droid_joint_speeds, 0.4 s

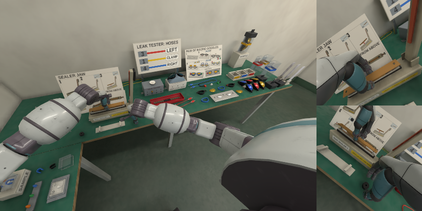R joints 46 34 -43 112 13 -80 52, 668 -132 47, 1 1 -100, 100 -7 1, 46, tips 22 25 154, 33 91 155, 9 91 155. L joints 81 27 -72 88 36 -63 50, 828 3 107, 2 -3 -100, -97 22 -2, 22, tips 22 -36 153, 33 -79 156, 9 -79 154. Torso joints 492. Base. Camera 177 -40 706, 58 -34 -74, -50 -86 0

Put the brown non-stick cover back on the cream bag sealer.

[0.00, 0.00, 0.00, 0.00, 0.00, 0.00, 0.00, 0.61, 0.000, 0.000, 0.000, 0.000, 0.000, 0.000, 0.000, 0.000, 0.000, -0.03, -0.01, -0.01, -0.03, -0.03, 0.04, 0.00, 0.94, 0.000, 0.000, 0.000, 0.000, 0.000, 0.000, 0.000, 0.000, 0.000, 0.000, 0.000, 0.000, 0.000]
